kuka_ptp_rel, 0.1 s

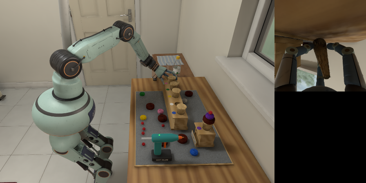R joints -42 65 75 -91 60 80, 588 302 795, 76 -42 -50, 63 65 42, 41, tips 0 -29 147, 25 15 147, -24 14 146. Torso joints 259. Base. Camera 305 -843 1487, 1 83 -56, 100 -3 -3

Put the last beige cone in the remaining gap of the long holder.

PTP_REL {A1 -0.26, A2 0.31, A3 -0.04, A4 0.04, A5 0.17, A6 0.31}
GRIP(41.4)
